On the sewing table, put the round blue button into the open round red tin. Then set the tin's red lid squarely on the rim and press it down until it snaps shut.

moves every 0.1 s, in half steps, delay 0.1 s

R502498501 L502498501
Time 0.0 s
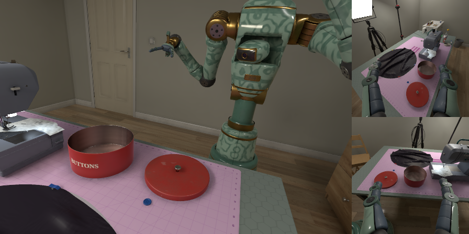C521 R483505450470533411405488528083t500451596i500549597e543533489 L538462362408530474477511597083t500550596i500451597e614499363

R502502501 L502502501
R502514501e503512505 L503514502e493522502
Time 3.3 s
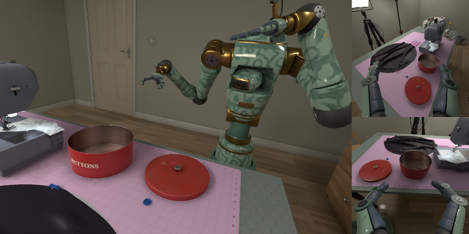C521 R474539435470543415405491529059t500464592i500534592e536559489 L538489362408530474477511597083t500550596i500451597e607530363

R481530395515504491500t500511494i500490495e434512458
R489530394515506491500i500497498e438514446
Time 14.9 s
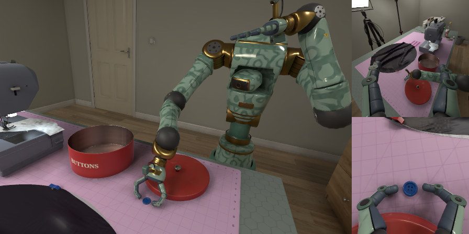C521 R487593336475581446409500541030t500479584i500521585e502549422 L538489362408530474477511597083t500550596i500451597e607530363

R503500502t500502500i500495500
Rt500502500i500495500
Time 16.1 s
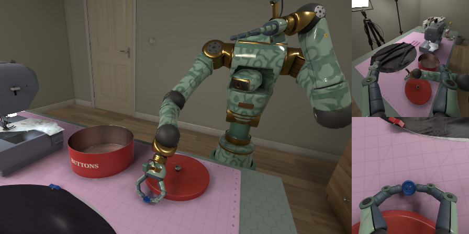C521 R487590336475581446409500542017t500484584i500511584e501549422 L538489362408530474477510597083t500550596i500451597e607530363

R480440528501510498500
R468434544501516498500
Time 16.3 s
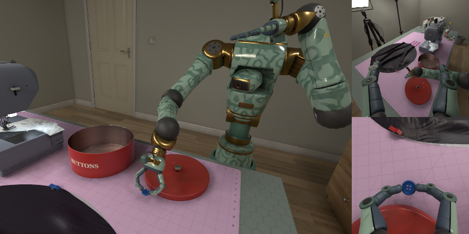C521 R486585338474581447410500543017t500484584i500511585e499548424 L538489362408530474477511597083t500550596i500451597e607530363

R454434558500522500500
R447440570500526500500
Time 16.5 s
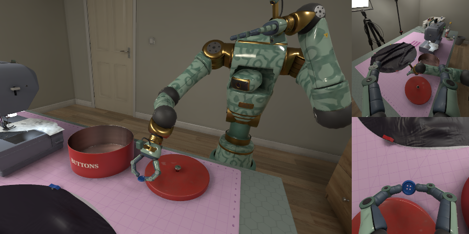C521 R482578343471581449413500549017t500484584i500511585e495547427 L538489362408530474477511597083t500550596i500451597e607530363

R443446575500528500500
R440452575500528500500e470484550
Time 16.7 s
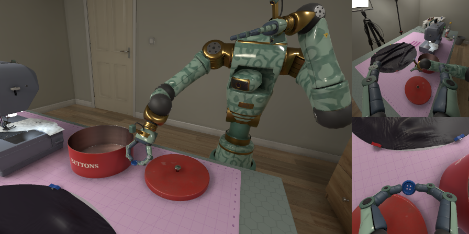C521 R475572351466581452418500558017t500484584i500511585e491545433 L538489362408530474477511597083t500550596i500451597e607530363

R439458577501528498500e475482551
R438462578501528498500
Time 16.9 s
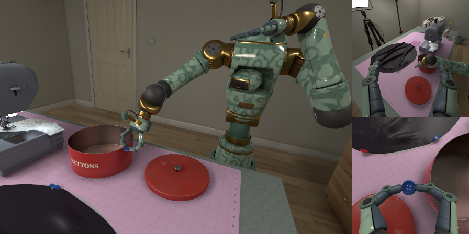C521 R468567359462581456425500566017t500484584i500511585e487543439 L538489362408530474477511597083t500550596i500451597e607530363

R437466580500528500500
R442474576500524500500
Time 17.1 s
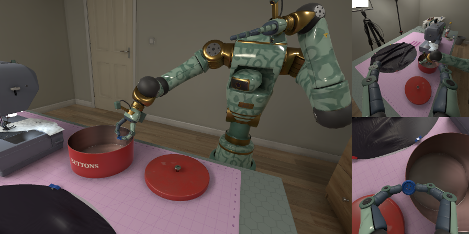C521 R461563367458582461432500574017t500484584i500511585e484540445 L538489362408530474477511597083t500550596i500451597e607530363

R452482564
R463488550
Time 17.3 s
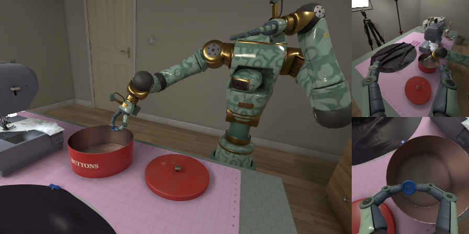C521 R455561375455582464438501579017t500484584i500511585e481536451 L538489362408530474477511597083t500550596i500451597e607530363

R474496536
R485500522
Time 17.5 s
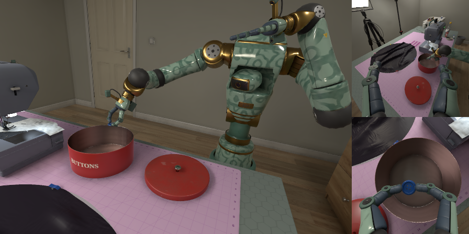C521 R451560380455582464438501579017t500484584i500511585e480533456 L538489362408530474477511597083t500550596i500451597e607530363

R493502512
R498502506
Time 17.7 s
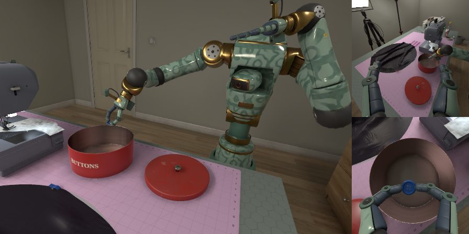C521 R449560381455582464438501579017t500484584i500511585e479532459 L538489362408530474477511597083t500550596i500451597e607530363

hold
hold
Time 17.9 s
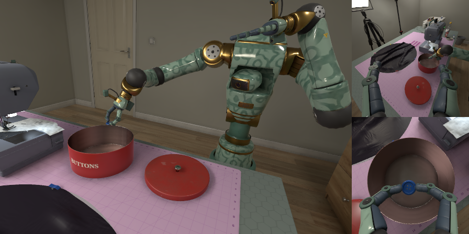C521 R449561382455582464438500579017t500484584i500511585e479531459 L538489362408530474477511597083t500550596i500451597e607530363

hold
R495518496
R487540490
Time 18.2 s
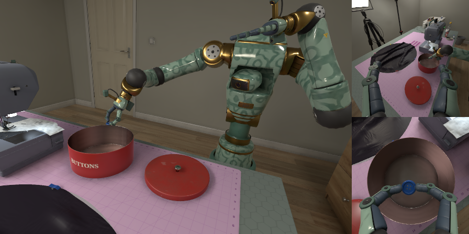C521 R449561382455582464438500579017t500484584i500511585e479531459 L538489362408530474477511597083t500550596i500451597e607530363

R478556483
R473568479500500503500
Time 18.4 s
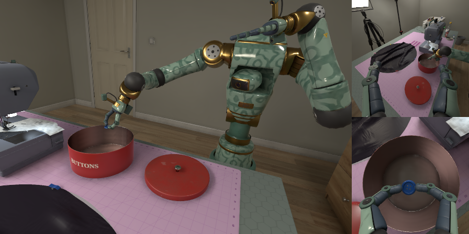C521 R447565380455582464438501579017t500484584i500511585e480533458 L538489362408530474477511597083t500550596i500451597e607530363

R473574479
R477574481
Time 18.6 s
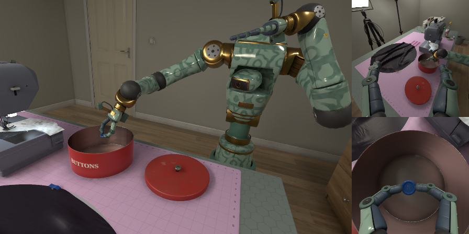C521 R444572378454582464438500579017t500484584i500511585e482537454 L538489362408530474477511597083t500550596i500451597e607530363

R483566489
R489552494
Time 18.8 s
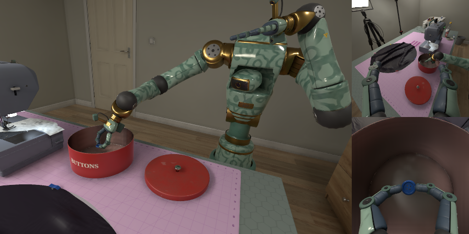C521 R441581376454581464438500579017t500484584i500511585e484540450 L538489362408530474477511597083t500550596i500451597e607530363

R497536498
R501526498e515516484
